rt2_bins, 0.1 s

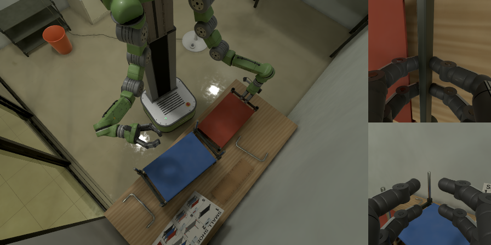R 512 -357 396, 70 71 0, 71 -70 0, 20, tips 18 -18 147, 18 18 147, -18 18 147, -18 -18 147. L 520 301 63, 6 -33 -94, -17 93 -33, 3, tips 19 5 144, 18 -14 146, -18 -14 146, -18 6 144. Base. Camera 778 -434 1303, -27 22 -94, 58 82 3

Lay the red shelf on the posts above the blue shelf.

0 128 128 128 128 128 128 214 128 128 128 128 128 128 128 128 128 128 128 128 128 128 140 128 128 128 255 128 128 128 128 128 127 128 128 128 128 128 129 128 128 128
